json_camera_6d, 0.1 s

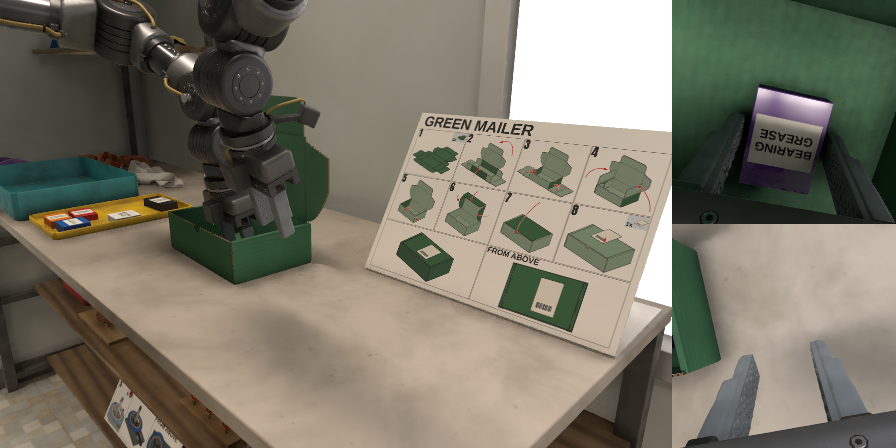R -85 -4 743, 18 80 58, 65 35 -68, 40. L -174 53 976, 14 91 40, 64 22 -73, 59. Base. Camera 354, 0 -96 -29
{"right": {"position": [-0.085, -0.004, 0.743], "rotation": [0.744, -0.493, 0.452, 0.645, 0.352, -0.678], "gripper": 0.040}, "left": {"position": [-0.174, 0.053, 0.976], "rotation": [0.754, -0.355, 0.553, 0.643, 0.223, -0.733], "gripper": 0.059}, "base": [0.000, 0.000, 0.000]}

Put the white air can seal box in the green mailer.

{"right": {"position": [-0.085, -0.003, 0.743], "rotation": [0.744, -0.493, 0.452, 0.645, 0.351, -0.678], "gripper": 0.040}, "left": {"position": [-0.174, 0.042, 0.973], "rotation": [0.754, -0.355, 0.553, 0.643, 0.223, -0.733], "gripper": 0.059}, "base": [0.000, 0.000, 0.000]}
